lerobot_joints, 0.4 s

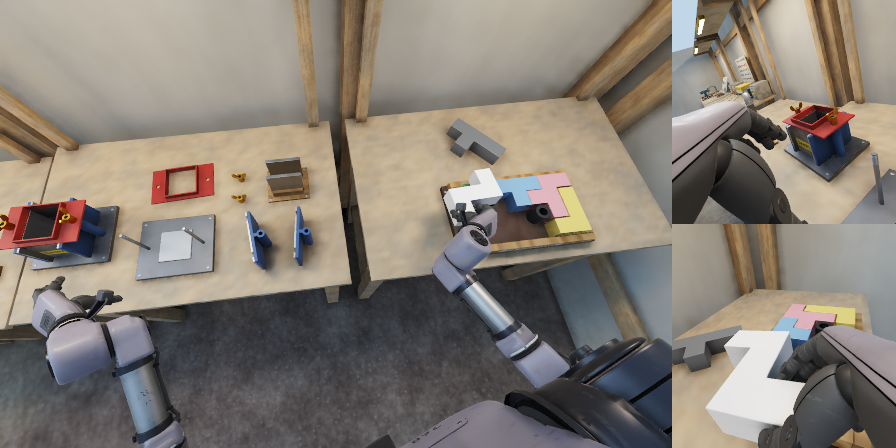R joints -26 21 107 -34 -71 140, 339 -498 138, 61 -18 -78, -28 -96 0, 43, tips 15 15 124, 23 73 126, 5 73 125, -12 41 56, -28 39 52. L joints 1 16 105 -19 -57 64, 536 424 233, 45 0 -89, -61 -72 -32, 96, tips 15 12 123, 26 -105 124, 5 -106 125, -16 -106 122, -40 -102 103. Torso joints 640. Base. Camera 210 -25 877, 32 -16 -93, -45 -89 0
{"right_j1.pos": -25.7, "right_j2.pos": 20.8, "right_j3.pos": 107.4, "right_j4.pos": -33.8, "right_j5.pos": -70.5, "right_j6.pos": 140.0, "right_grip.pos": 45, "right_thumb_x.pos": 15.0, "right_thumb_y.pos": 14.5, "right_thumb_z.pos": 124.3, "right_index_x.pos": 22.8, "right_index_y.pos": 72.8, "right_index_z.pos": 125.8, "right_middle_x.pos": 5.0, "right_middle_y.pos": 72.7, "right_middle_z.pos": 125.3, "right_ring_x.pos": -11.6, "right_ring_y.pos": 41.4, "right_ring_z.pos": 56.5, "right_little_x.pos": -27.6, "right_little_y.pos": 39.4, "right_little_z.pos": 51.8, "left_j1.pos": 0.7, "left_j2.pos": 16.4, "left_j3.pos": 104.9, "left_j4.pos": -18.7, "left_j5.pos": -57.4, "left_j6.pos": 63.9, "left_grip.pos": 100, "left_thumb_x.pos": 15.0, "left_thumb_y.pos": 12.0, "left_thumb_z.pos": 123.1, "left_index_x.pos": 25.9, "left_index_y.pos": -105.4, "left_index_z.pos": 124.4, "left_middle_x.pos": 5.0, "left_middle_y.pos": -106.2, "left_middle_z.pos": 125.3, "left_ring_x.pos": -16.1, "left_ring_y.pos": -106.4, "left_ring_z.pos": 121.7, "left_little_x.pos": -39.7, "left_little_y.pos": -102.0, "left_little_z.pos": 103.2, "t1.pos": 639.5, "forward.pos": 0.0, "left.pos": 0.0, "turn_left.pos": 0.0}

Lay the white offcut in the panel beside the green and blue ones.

{"right_j1.pos": -38.4, "right_j2.pos": 31.9, "right_j3.pos": 109.3, "right_j4.pos": -29.5, "right_j5.pos": -68.9, "right_j6.pos": 155.0, "right_grip.pos": 30, "right_thumb_x.pos": 16.0, "right_thumb_y.pos": 26.7, "right_thumb_z.pos": 123.5, "right_index_x.pos": 21.9, "right_index_y.pos": 65.8, "right_index_z.pos": 124.7, "right_middle_x.pos": 5.0, "right_middle_y.pos": 66.9, "right_middle_z.pos": 123.9, "right_ring_x.pos": -11.6, "right_ring_y.pos": 42.1, "right_ring_z.pos": 55.8, "right_little_x.pos": -27.5, "right_little_y.pos": 40.1, "right_little_z.pos": 50.5, "left_j1.pos": 0.7, "left_j2.pos": 16.4, "left_j3.pos": 104.8, "left_j4.pos": -18.9, "left_j5.pos": -57.4, "left_j6.pos": 63.9, "left_grip.pos": 100, "left_thumb_x.pos": 15.0, "left_thumb_y.pos": 11.9, "left_thumb_z.pos": 123.1, "left_index_x.pos": 25.9, "left_index_y.pos": -105.4, "left_index_z.pos": 124.4, "left_middle_x.pos": 5.0, "left_middle_y.pos": -106.2, "left_middle_z.pos": 125.3, "left_ring_x.pos": -16.1, "left_ring_y.pos": -106.4, "left_ring_z.pos": 121.7, "left_little_x.pos": -39.7, "left_little_y.pos": -102.0, "left_little_z.pos": 103.2, "t1.pos": 639.5, "forward.pos": 0.0, "left.pos": 0.0, "turn_left.pos": 0.0}
